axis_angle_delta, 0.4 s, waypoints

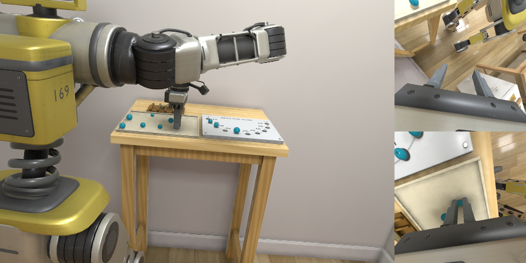R 371 -215 16, 0 -1 -100, -100 -4 0, 13. L 386 161 105, -46 -11 -88, -75 58 32, 60. Base. Camera -505 -369 358, 92 9 -38, 13 -99 9

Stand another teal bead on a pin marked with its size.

right position: 1.2 -1.0 3.3; rotation: 0.61 0.07 -0.79 0.1; gripper: 1.9
left position: 0.0 0.0 0.0
base: 0.0 0.0 0.0
